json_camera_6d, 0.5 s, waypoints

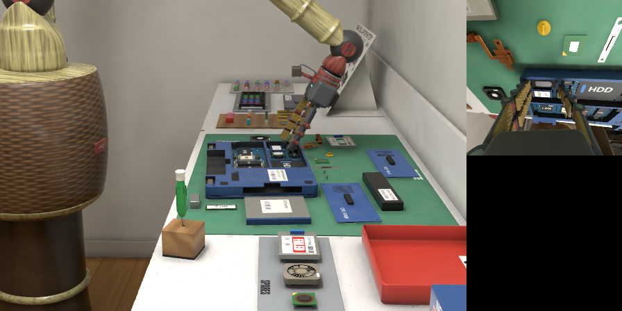R 153 -42 1790, -46 82 33, 2 39 -92, 57. Base. Camera 511, -1 -96 -28
{"arm": {"position": [0.153, -0.042, 1.790], "rotation": [0.887, 0.419, 0.196, 0.021, 0.387, -0.922], "gripper": 0.057}, "base": [0.000, 0.000, 0.000]}

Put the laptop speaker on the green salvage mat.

{"arm": {"position": [0.153, -0.042, 1.790], "rotation": [0.888, 0.416, 0.195, 0.023, 0.385, -0.923], "gripper": 0.044}, "base": [0.000, 0.000, 0.000]}
